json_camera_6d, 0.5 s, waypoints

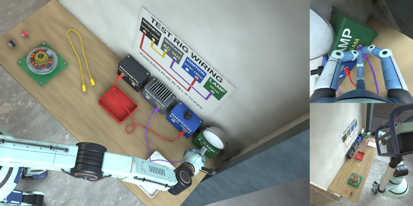R 189 204 1494, 42 -31 85, -54 67 51, 3, tips 0 -5 140, 12 3 143, -11 2 143. Base. Camera 1476, 16 -34 -92
{"arm": {"position": [0.189, 0.204, 1.494], "rotation": [0.730, 0.674, -0.113, -0.538, 0.669, 0.512], "gripper": 0.003, "thumb": [0.000, -0.005, 0.140], "index": [0.012, 0.003, 0.143], "middle": [-0.011, 0.002, 0.143]}, "base": [0.000, 0.000, 0.000]}

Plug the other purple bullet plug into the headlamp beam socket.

{"arm": {"position": [0.189, 0.205, 1.493], "rotation": [0.731, 0.673, -0.114, -0.538, 0.671, 0.511], "gripper": 0.012, "thumb": [0.000, -0.009, 0.140], "index": [0.016, 0.005, 0.143], "middle": [-0.016, 0.004, 0.143]}, "base": [0.000, 0.000, 0.000]}
